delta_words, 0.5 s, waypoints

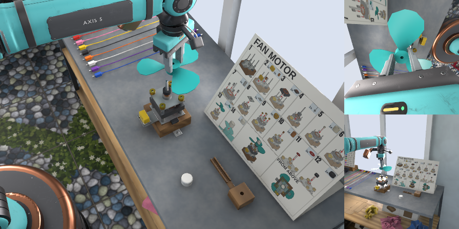R 5 698 675, 0 100 0, -62 0 -78, 36. Camera 926, 0 81 58, 100 0 0

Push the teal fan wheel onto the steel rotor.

R left 17 down 10 near 27 tipaway 0 close 10
